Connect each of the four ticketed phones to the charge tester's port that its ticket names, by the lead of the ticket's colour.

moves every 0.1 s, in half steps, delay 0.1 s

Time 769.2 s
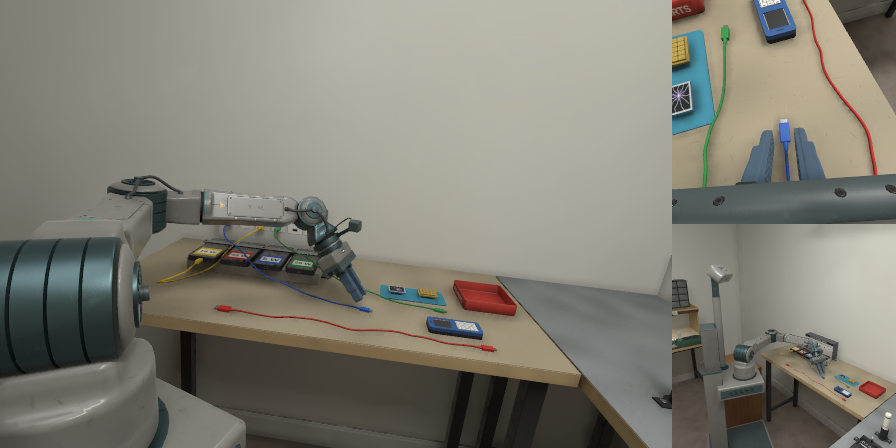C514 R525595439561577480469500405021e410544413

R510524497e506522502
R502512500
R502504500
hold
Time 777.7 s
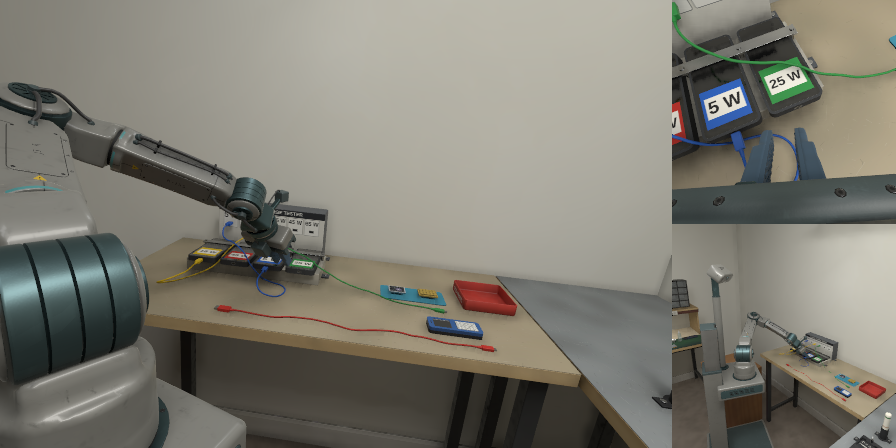C514 R479581456532576557587500452021e385507392

R598502489500538500500e545508537
R598502489500538500500
R596500492500538500500
R596500490500540498500
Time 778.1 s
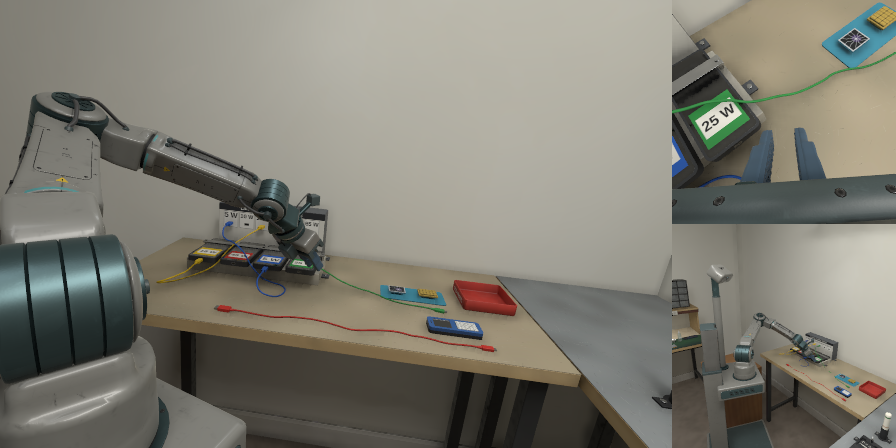C514 R500581454546576546571500429021e396508400

R596500490500540498500e551522537
R596500490502538498500e555532538
R596500490502538500500e559538538
R593502488500538500500e559544536
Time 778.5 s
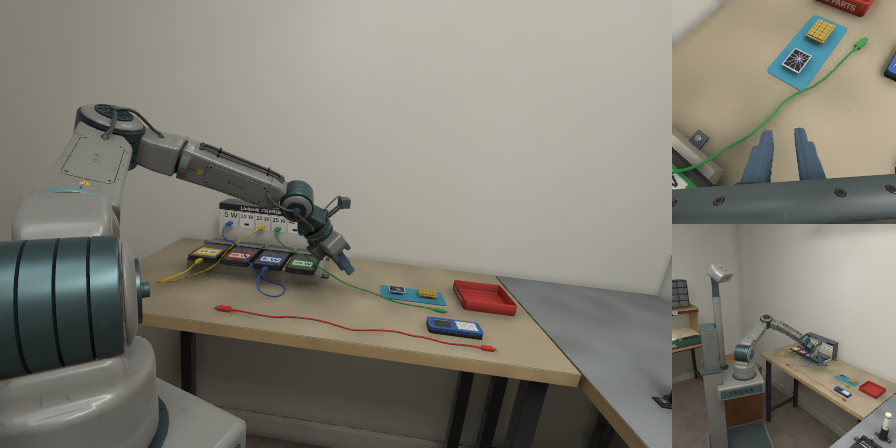C514 R520581452557576532548500413021e408514408

R593500488500538500500e561552536
R593500488500540500500e564558534
R593500488502540500500e572560531
R591504488502538498500e578560527
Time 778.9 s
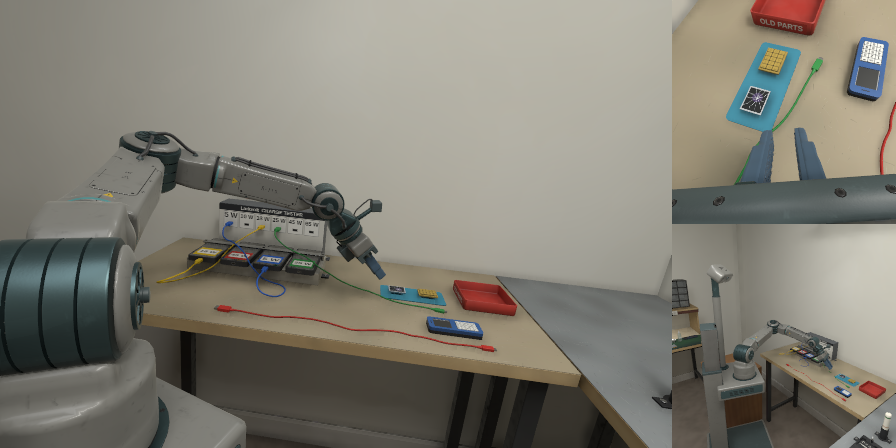C514 R539581450564576514522499402021e422526415

R589506488500538498500e582560521
R587514488500538500500e587558514
R581524488500538500500
R569532489500534500500
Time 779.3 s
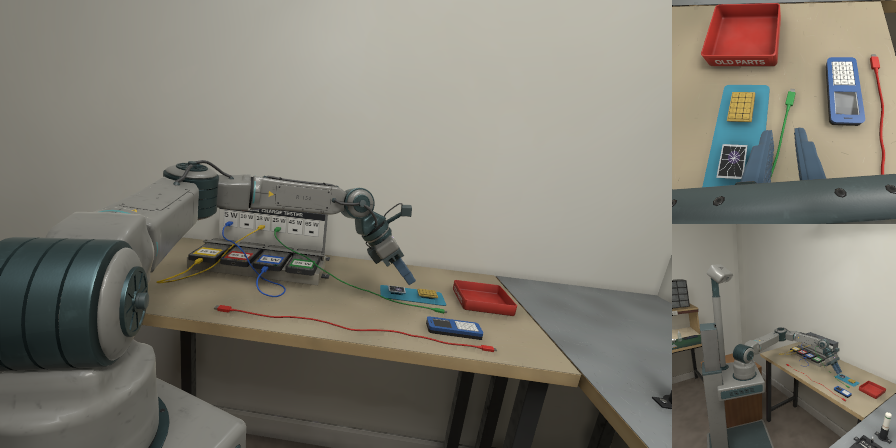C514 R558583448566575496494499400021e440538418

R555536490502530500500
R542530493502524498500
R530524496500516498500
R516514499500508500500
